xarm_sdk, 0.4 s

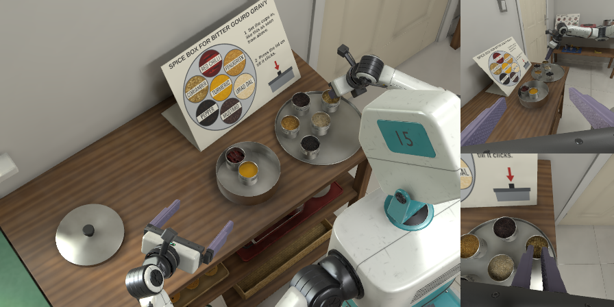R 612 -273 94, 45 -3 -89, -6 -100 0, 16. L 365 332 322, 45 -77 -44, -85 -52 4, 128. Base. Camera -332 661 1785, 46 -27 -84, -54 -84 -2
right.set_servo_cartesian([612.3, -272.8, 93.6, 179.8, -26.7, -3.2])
right.set_gripper_position(106)
left.set_servo_cartesian([365.2, 331.6, 322.3, 174.3, -63.5, -53.2])
left.set_gripper_position(850)
base.move(0.0, 0.0, 0.0)

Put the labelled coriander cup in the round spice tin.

right.set_servo_cartesian([622.1, -273.4, 80.7, 179.7, -26.7, -3.1])
left.set_servo_cartesian([365.1, 331.6, 322.3, 174.3, -63.5, -53.2])
base.move(-0.1, -0.1, 0.0)
